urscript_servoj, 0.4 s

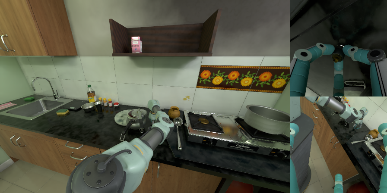R joints 57 44 -13 127 -81 92 -124, 330 -106 403, -12 94 -32, 99 8 -13, 142, tips 0 -82 147, 71 41 147, -71 41 147. L joints 72 20 83 51 93 89 128, 529 669 25, 20 20 -96, -68 -68 -28, 18, tips 0 17 145, 15 -8 146, -15 -8 145. Torso joints 455. Camera 75 80 617, 48 78 -40, 85 -52 0
servoj([0.9969, 0.7730, -0.2305, 2.2130, -1.4067, 1.5971, -2.1628]) # right
rq_move(0) # right
set_thumb([0.000, -0.082, 0.147]) # right
set_index([0.071, 0.041, 0.147]) # right
set_middle([-0.071, 0.041, 0.147]) # right
servoj([1.2537, 0.3538, 1.4514, 0.8852, 1.6159, 1.5497, 2.2276]) # left
rq_move(222) # left
set_thumb([0.000, 0.017, 0.145]) # left
set_index([0.015, -0.008, 0.146]) # left
set_middle([-0.015, -0.008, 0.145]) # left
set_torso([0.455])

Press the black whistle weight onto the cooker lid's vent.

servoj([1.2931, 0.3469, 1.4332, 0.9169, 1.5737, 1.5978, 2.1947]) # left
rq_move(249) # left
set_thumb([0.000, -0.002, 0.134]) # left
set_index([-0.011, 0.006, 0.128]) # left
set_middle([0.010, 0.006, 0.128]) # left
